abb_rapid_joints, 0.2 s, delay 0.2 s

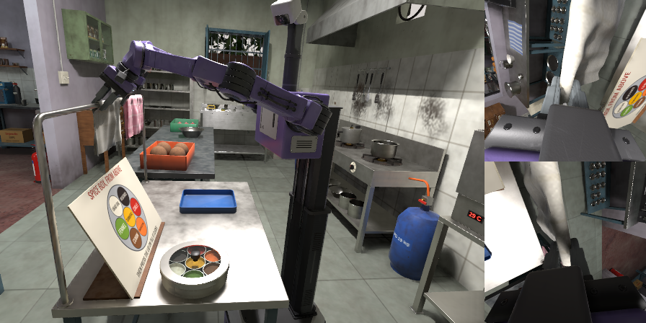R joints 115 12 78 48 -58 -96 -16, 716 -127 483, 47 -8 -88, 87 -14 48, 19. L joints 111 12 81 53 -72 -75 -34, 746 63 482, 65 -11 -75, -74 12 -66, 19. Torso joints 842. Base. Camera 534 1031 573, -27 -92 -28, -96 26 6
T_ROB_R: MoveAbsJ [114.6,12.2,77.8,48.3,-58.5,-96.5,-16.0], vmax, fine, tool0;
T_ROB_R: g_MoveTo 18.5;
T_ROB_L: MoveAbsJ [111.2,12.1,80.9,52.6,-71.8,-75.2,-34.5], vmax, fine, tool0;
T_ROB_L: g_MoveTo 18.6;
Set_torso [842.3];
Set_base [0.0,0.0,0.0];

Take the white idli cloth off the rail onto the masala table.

T_ROB_R: MoveAbsJ [115.3,12.6,77.8,49.2,-58.0,-97.1,-15.3], vmax, fine, tool0;
T_ROB_R: g_MoveTo 17.5;
T_ROB_L: MoveAbsJ [111.9,12.8,80.8,54.0,-71.5,-75.8,-33.7], vmax, fine, tool0;
T_ROB_L: g_MoveTo 14.6;
